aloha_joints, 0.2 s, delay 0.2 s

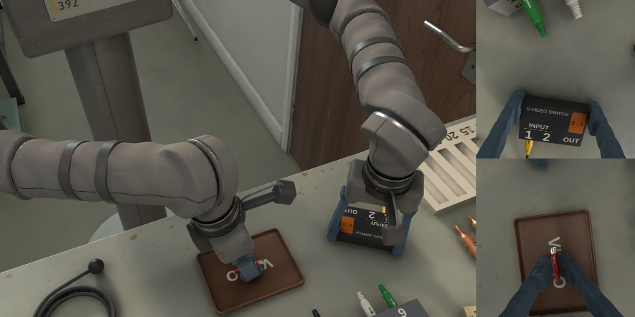R joints 72 8 -66 63 -141 106 111, 638 30 20, 2 26 -97, 100 -10 0, 10. L joints 81 21 -78 50 -141 115 -54, 687 224 19, -4 4 -100, -69 -72 0, 89. Camera 967 -157 666, -60 32 -73, 48 88 -1
[1.408, 0.369, -1.357, 0.879, -2.469, 2.015, -0.944, 0.72, 1.257, 0.137, -1.148, 1.092, -2.462, 1.855, 1.936, 0.08]

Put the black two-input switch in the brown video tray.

[1.493, 0.378, -1.369, 0.889, -2.468, 2.115, -0.838, 0.64, 1.297, 0.142, -1.150, 1.105, -2.449, 1.894, 1.935, 0.06]
